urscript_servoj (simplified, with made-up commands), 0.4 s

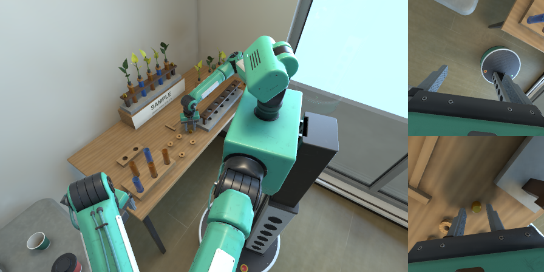R joints 70 59 -99 117 -112 72 -60, 465 -284 885, 1 0 -100, -85 -52 -1, 40. L joints 5 91 20 129 107 -108 42, 365 433 1222, 0 0 -100, 0 -100 0, 110. Torso joints 732. Base. Camera 66 548 1852, 23 -62 -75, -94 -35 0
right: servoj([1.2296, 1.0365, -1.7249, 2.0370, -1.9499, 1.2504, -1.0466])
right: rq_move(162)
left: servoj([0.0899, 1.5918, 0.3450, 2.2439, 1.8696, -1.8916, 0.7249])
left: rq_move(0)
set_torso([0.732])
set_base([0.000, 0.000, 0.0000])

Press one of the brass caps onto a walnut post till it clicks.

right: servoj([1.1968, 1.0229, -1.7361, 2.0078, -1.9772, 1.2210, -1.0480])
right: rq_move(255)
left: servoj([0.0902, 1.5909, 0.3453, 2.2439, 1.8693, -1.8926, 0.7250])
set_base([0.000, 0.000, 0.0003])
